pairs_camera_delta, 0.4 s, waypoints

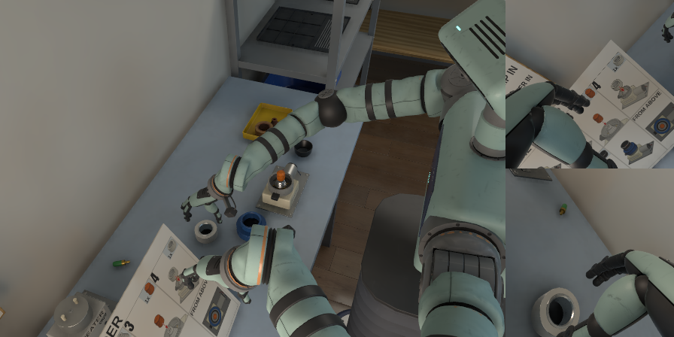R -127 129 1148, 4 68 73, -98 -10 16, 70, tips 13 -2 105, 20 80 105, 5 80 105. L -57 204 750, 4 69 73, 93 24 -28, 81, tips 13 10 103, 18 -89 104, 3 -90 105. Base. Camera 990, -4 -69 -73

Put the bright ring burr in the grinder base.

R: position x=+1 y=+14 z=+15 rotation rx=-0.1 ry=-0.1 rz=+0.2 grip=+1 thumb thumb_x=+0 thumb_y=+0 thumb_z=+0 index index_x=+0 index_y=+0 index_z=+0 middle middle_x=+0 middle_y=+0 middle_z=+0 | L: position x=+0 y=-1 z=+0 | base forward=+0 left=+0 turn_left=+0.0
